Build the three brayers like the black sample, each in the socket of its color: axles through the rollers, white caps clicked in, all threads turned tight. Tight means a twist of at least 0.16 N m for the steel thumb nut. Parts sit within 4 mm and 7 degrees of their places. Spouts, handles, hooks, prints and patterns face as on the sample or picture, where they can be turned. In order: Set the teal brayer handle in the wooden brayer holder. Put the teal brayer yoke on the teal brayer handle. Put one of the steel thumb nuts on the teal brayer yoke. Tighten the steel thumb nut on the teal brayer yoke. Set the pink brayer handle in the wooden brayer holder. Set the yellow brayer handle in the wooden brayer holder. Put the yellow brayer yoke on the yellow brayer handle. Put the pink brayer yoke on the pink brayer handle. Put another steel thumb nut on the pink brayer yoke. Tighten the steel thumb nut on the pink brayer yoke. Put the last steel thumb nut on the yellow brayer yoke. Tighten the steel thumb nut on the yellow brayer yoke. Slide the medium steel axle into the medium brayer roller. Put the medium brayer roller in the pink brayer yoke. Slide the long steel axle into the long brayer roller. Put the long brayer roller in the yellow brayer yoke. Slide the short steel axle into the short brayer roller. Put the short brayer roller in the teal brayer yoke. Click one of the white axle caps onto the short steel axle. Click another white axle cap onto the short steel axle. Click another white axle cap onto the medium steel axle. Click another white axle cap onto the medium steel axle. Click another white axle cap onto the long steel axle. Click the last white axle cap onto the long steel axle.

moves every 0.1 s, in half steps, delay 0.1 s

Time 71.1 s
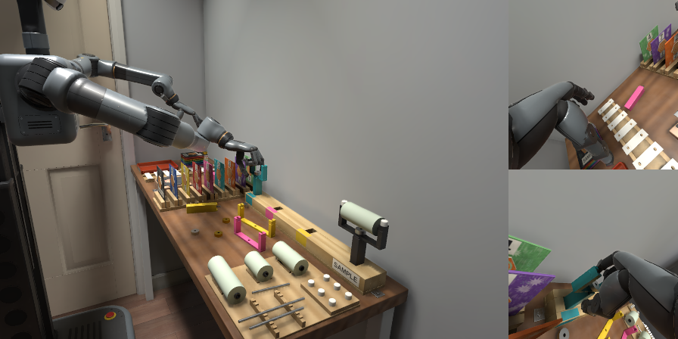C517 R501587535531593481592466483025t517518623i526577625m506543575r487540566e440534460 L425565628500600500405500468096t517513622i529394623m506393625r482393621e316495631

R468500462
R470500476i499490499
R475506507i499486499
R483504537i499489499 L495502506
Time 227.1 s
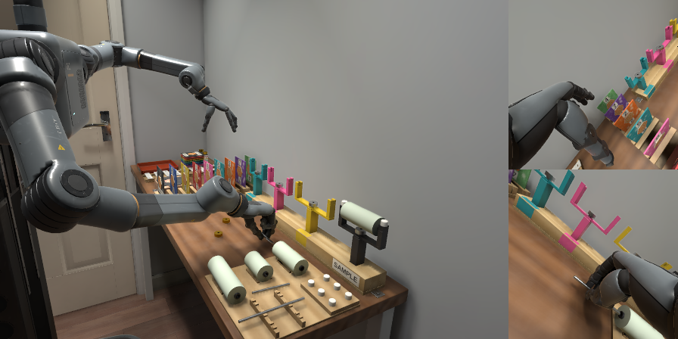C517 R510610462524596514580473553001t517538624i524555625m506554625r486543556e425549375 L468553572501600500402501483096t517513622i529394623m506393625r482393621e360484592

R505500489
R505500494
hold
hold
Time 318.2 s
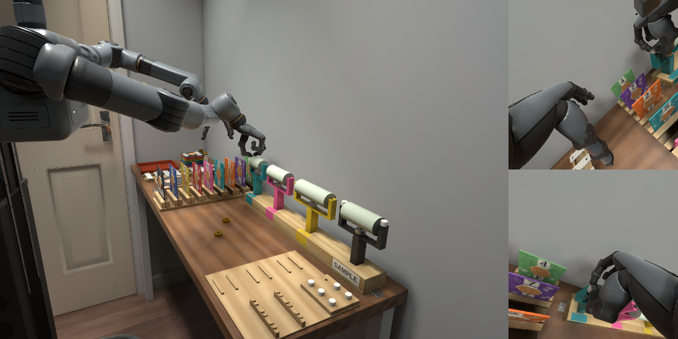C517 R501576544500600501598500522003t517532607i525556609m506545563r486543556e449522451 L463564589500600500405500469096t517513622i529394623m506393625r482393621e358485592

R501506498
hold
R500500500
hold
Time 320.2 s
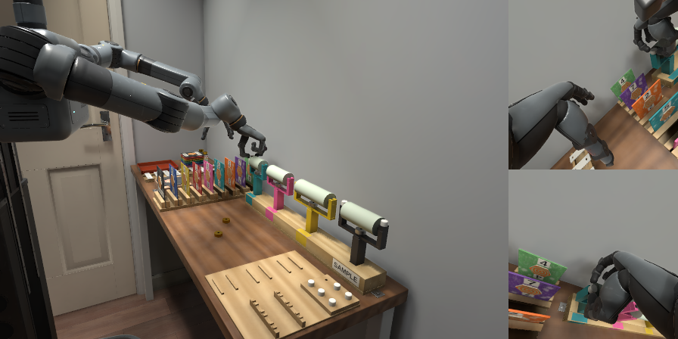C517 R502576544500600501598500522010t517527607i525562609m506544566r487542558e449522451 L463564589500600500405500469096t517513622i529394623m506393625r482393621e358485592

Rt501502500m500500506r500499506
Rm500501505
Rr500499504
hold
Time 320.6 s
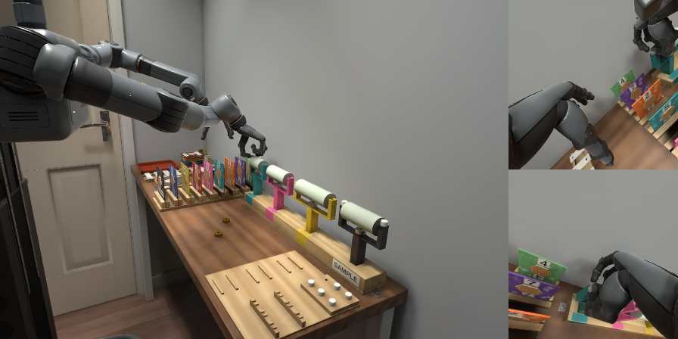C517 R502576544500600501598500522008t517529607i525563609m506543573r487541564e449522451 L463564589500600500405500469096t517513622i529394623m506393625r482393621e358485592

R501494498
R501488498r500500501
R500486500
R498486503499498502500
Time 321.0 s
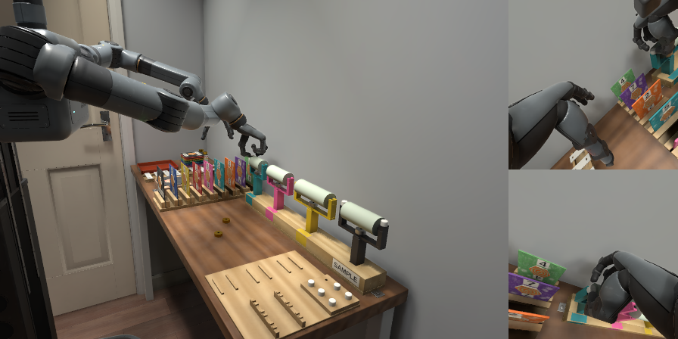C517 R502575544500600501598500522008t517529607i525563609m506544575r487541566e449522451 L463564589500600500405500469096t517513622i529394623m506393625r482393621e358485592

R499490502
hold
hold
R500500500i500499500
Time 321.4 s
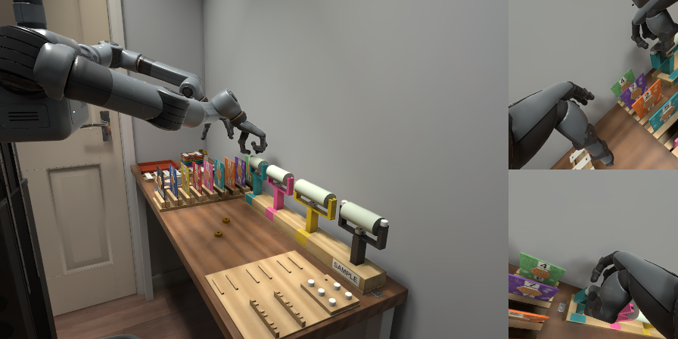C517 R502573544499600500597500523008t518529607i525563609m506544575r487541567e449521451 L463564589500600500405500469096t517513622i529394623m506393625r482393621e358485592

Rt500504500i500495500
hold
Ri500495500
Rt500503500i500495500
Ri500495500
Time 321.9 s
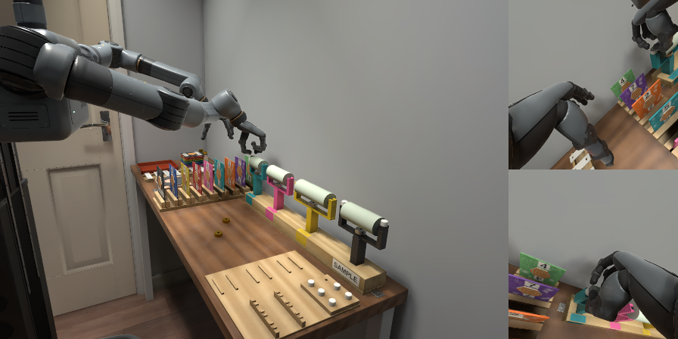C517 R501573544499600500597500523001t518533608i525557609m506544575r487541567e449521451 L463564589500600500405500469096t517513622i529394623m506393625r482393621e358485592

Rt500503500i500495500
Rt500503500i500495500
Rt500504500
Rt500504500
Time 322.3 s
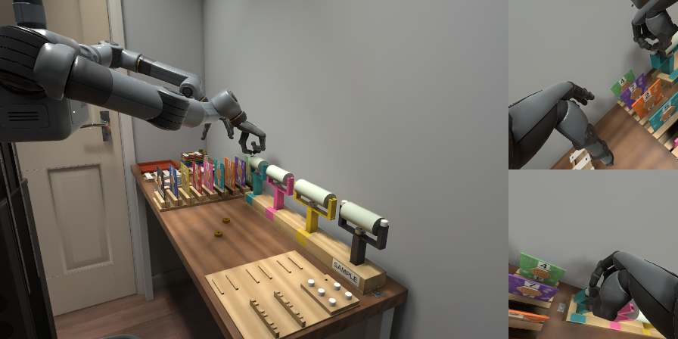C517 R501573544499600500597500523000t518536608i524551609m506544575r487541567e449521451 L463564589500600500405500469096t517513622i529394623m506393625r482393621e358485592

Rt500504500
Rt500504500
Rt500501499i500498499
Rt500502498i500496498m500500499r500500498
Ri500497498m500500497r500500497
hold
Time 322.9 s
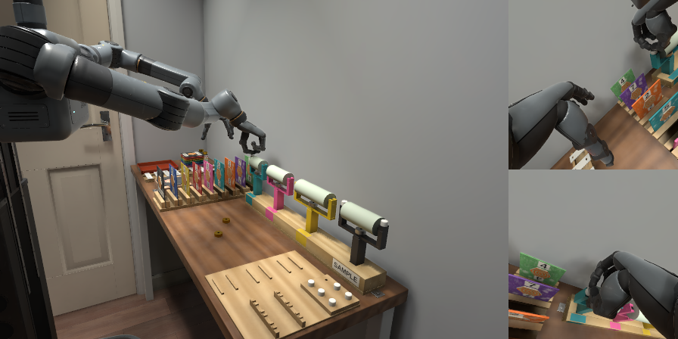C517 R501573544499600500597500523000t517539607i524550609m506544574r487541566e449521451 L463564589500600500405500469096t517513622i529394623m506393625r482393621e358485592

R500504500m500500497r500500497
R500510500i500498499m500500497
R498514499r500501498
R498514499m500500498
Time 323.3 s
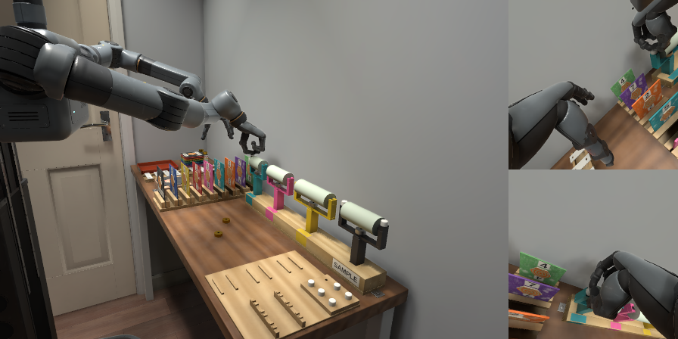C517 R501574545500600500597500523000t517539607i524550609m506544570r487541562e449521452 L463564589500600500405500469096t517513622i529394623m506393625r482393621e358485592

R501516498t501504499i500496498
R502520497t501506498i499494497m500500498r500500498
R502522497t501507497i499493496m500500497r500500497
hold
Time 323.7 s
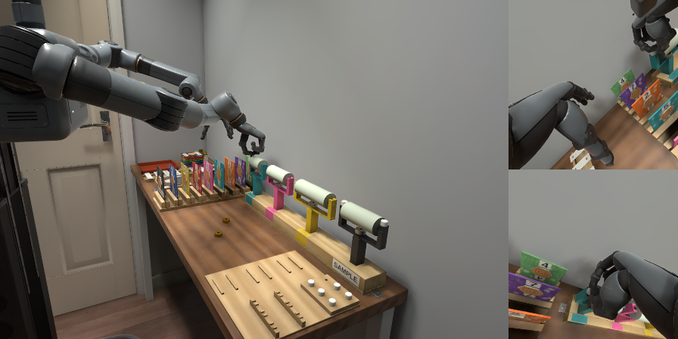C517 R501575545500600501597500523000t517539606i524550608m506544568r487541561e448522452 L463564589501600500405501468096t517513622i529394623m506393625r482393621e358485592

Rm500500497r500501497
R504520495
Rm500501498r500501498
Rm500501498
hold
R502514494t501505499i500497498m500500501r500500501
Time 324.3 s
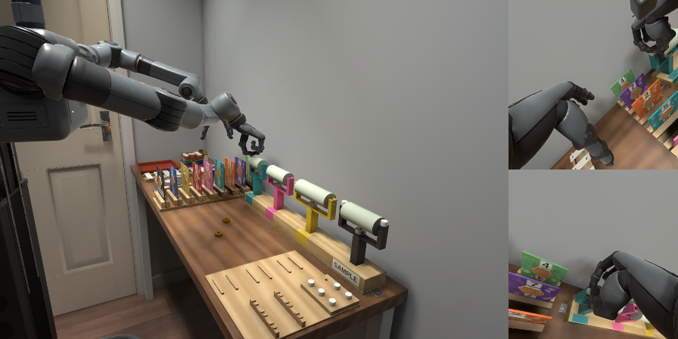C517 R501575545500600501597499523000t517539606i524550608m506545564r486543557e448522452 L463564589501600500405501468096t517513622i529394623m506393625r482393621e358485592

R502506494t501496501i501506500m500499505r500499505
R505492489t500489502i501515501m500500508
R507474480499498502500t500486503i502516501m500501507r500497507
R509462460500492500500t499488502i501512501m500500506r500499506
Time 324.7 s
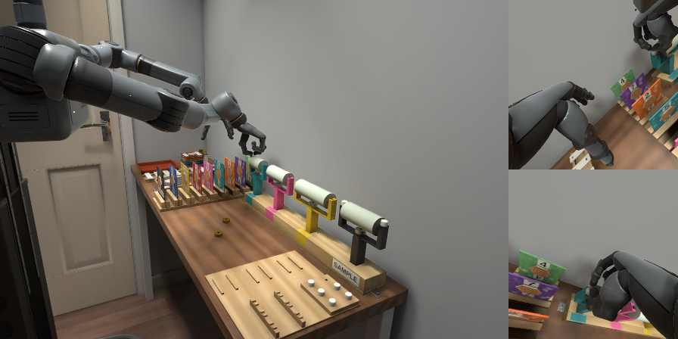C517 R502573543499600500597501523006t517531608i525562608m506545570r487541562e450522449 L464564590500600500405500469096t517513622i529394623m506393625r482393621e358485592

R515464435500488500500t500494500m500499504r500499505
R523478410500486500500t500498499m500499503e535506402
R527490398500484500500e530506391
R528498394499482502500
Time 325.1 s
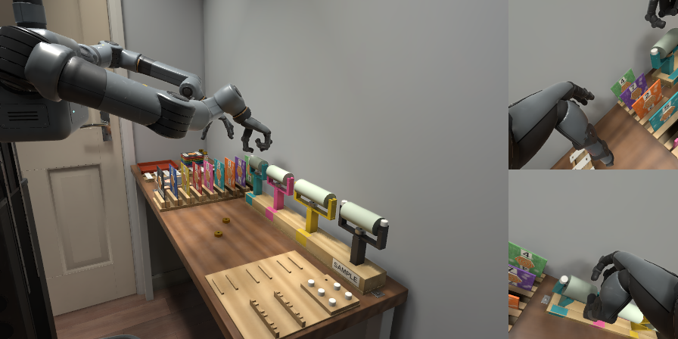C517 R507567526500600500594500533014t517525607i526567609m506544575r487540567e457523430 L463564589500600500405501469096t517513622i529394623m506393625r482393621e358485592

R528500394499482502500
R527502396500482500500
R527506396500484500500e495494398
R528508394499484502500
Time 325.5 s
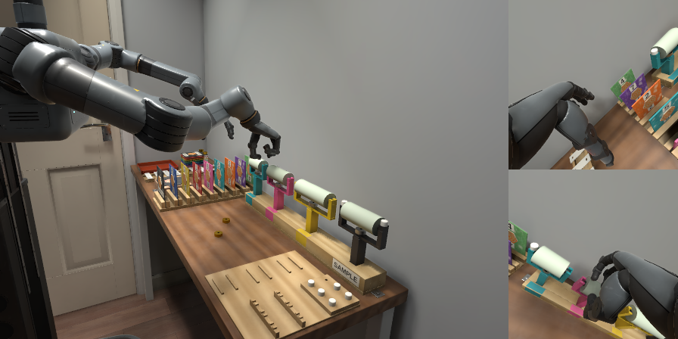C517 R512568503500600500589500545014t517525607i526567609m506544575r487540567e458524407 L463564589500600500405500469096t517513622i529394623m506393625r482393621e358485592

R528508394499482502500
R528510394500482500500
R527512396500482500500
R527516396500482500500
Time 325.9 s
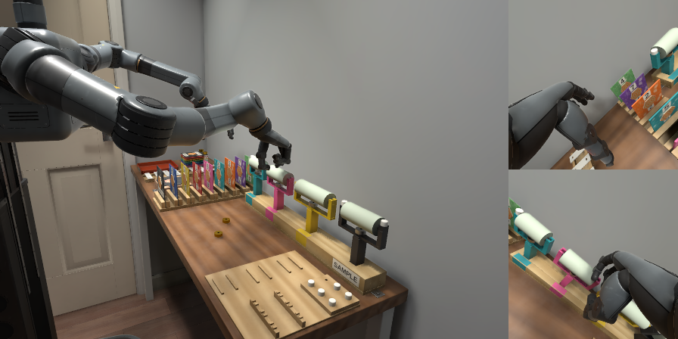C517 R518570481500600500582500557014t517525607i526567609m506544575r487540567e454521387 L464564589500600500405500469096t517513622i529394623m506393625r482393621e358485592

R528518397499484502500e475472432
R528520397499484502500
R528522397502482501500
R528526397502482501500
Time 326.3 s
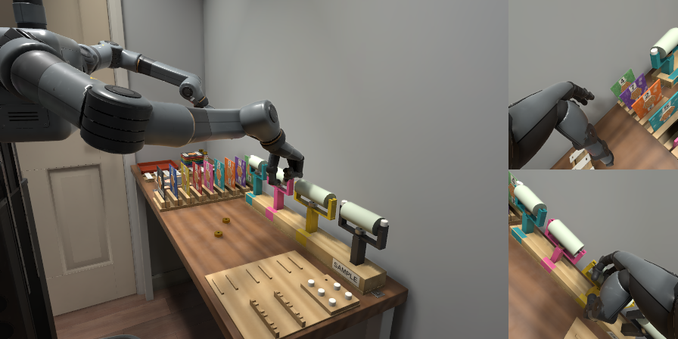C517 R524575459499600500574500567014t517525607i526567609m506544575r487540567e448516374 L463564589500600500405500469096t517513622i529394623m506393625r482393621e358485592

R528528397500484500500
R526530400498484499500
R525536402500482500500
R526542403500482500500
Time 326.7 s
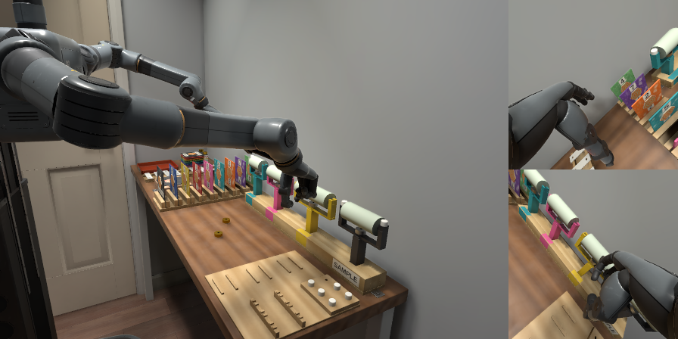C517 R530581437499600500565500576014t517525607i526567609m506544575r487540567e444513368 L463564589500600500405501469096t517513622i529394623m506393625r482393621e358485592

R525548404500482500500
R522558412499482502500
R520566421498482499500
R517574433498482499500
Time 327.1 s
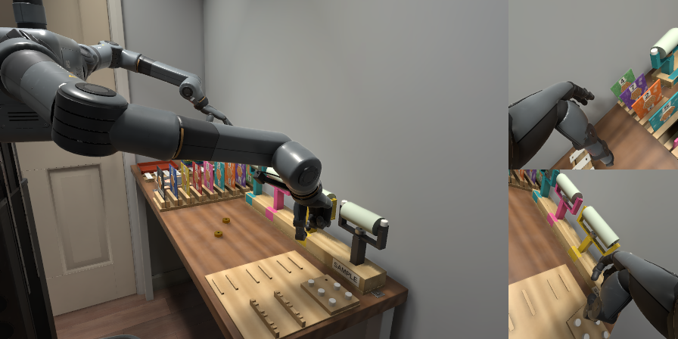C517 R535593418499600500555500583014t517525607i526567609m506544575r487540567e445518370 L463564589500600500405501469096t517513622i529394623m506393625r482393621e358485592

R513578448498484499500
R509570467500486500500
R506552482498490499500
R503526492
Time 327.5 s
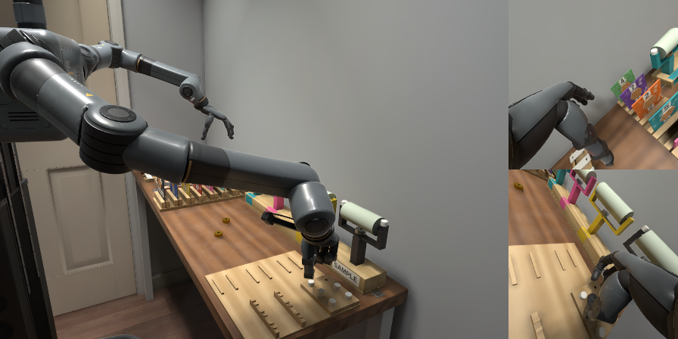C517 R538608410499600501546500589014t517525607i526567609m506544575r487540567e448526381 L464564589500600500405500468096t517513622i529394623m506393625r482393621e358485592

hold
R500500497
hold
hold
